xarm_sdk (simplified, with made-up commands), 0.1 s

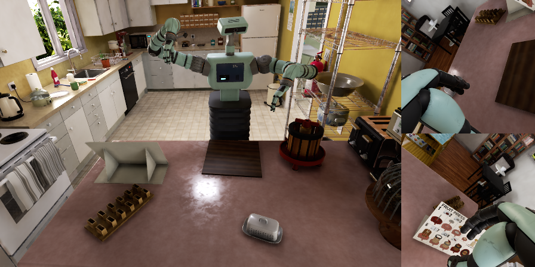R 354 -347 578, 0 0 -100, 95 -30 0, 34, tips 13 16 104, 20 62 105, 5 63 105. L 485 244 344, 0 1 -100, -80 60 0, 81, tips 13 10 103, 20 -87 105, 5 -88 105. Base. Camera 1707 -44 879, -86 -10 -50, -8 100 -5
right.set_servo_cartesian([354.3, -347.2, 577.7, -179.7, -0.1, 72.7])
right.set_gripper_position(357)
right.move_thumb(12.7, 16.2, 104.3)
right.move_index(19.9, 62.3, 105.1)
right.move_middle(5.3, 63.1, 105.1)
left.set_servo_cartesian([484.8, 244.2, 344.4, 180.0, 0.4, -126.9])
left.set_gripper_position(850)
left.move_thumb(12.5, 9.9, 103.4)
left.move_index(20.0, -87.3, 105.0)
left.move_middle(5.4, -88.5, 105.2)
base.move(0.0, 0.0, 0.0)

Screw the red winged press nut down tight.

right.set_servo_cartesian([354.2, -347.1, 577.7, -179.8, -0.1, 72.7])
right.set_gripper_position(358)
right.move_thumb(12.8, 16.1, 104.3)
right.move_index(20.0, 62.2, 105.2)
right.move_middle(5.8, 63.3, 104.9)
left.set_servo_cartesian([484.2, 241.2, 345.1, 180.0, -0.3, -126.3])
left.move_thumb(12.6, 10.0, 103.7)
left.move_index(20.0, -88.5, 104.5)
left.move_middle(5.5, -88.2, 105.2)
base.move(-0.1, 0.1, 0.0)
